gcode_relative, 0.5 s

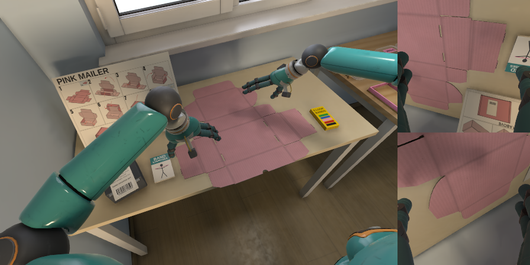R 723 -111 102, 41 42 -81, 7 87 48, 126, tips 0 -75 146, 12 74 147, -12 74 147. L 525 219 164, 19 -22 -96, -1 97 -23, 126, tips 0 75 145, 12 -74 147, -12 -74 147. Base. Camera 180 266 657, 61 -12 -78, -28 -96 -8

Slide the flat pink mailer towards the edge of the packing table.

T1 G91 G1 X-26.0 Y-27.0 Z7.7 A-10.2 B7.5 C7.9 S126.1
